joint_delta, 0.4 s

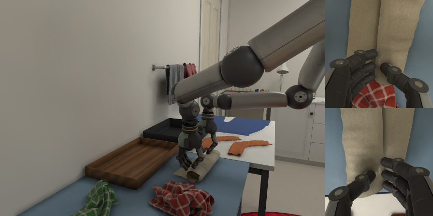R joints 15 -9 -3 74 9 -89 -4, 547 -120 50, 0 14 -99, 100 0 0, 9, tips 0 -15 146, 23 12 146, 0 12 147, -23 12 147. L joints 53 13 -74 55 -68 -25 120, 555 60 54, 0 -14 -99, -100 0 0, 6, tips 0 11 144, 23 -11 147, 0 -12 147, -23 -12 147. Torso joints 901. Camera 283 869 448, 43 -88 -19, -90 -44 0

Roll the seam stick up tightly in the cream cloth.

R502500500498500502500501t500500499i500500500m500500500r500500500 L500497497490506501492504t500505502i500500500m500500500r500500500
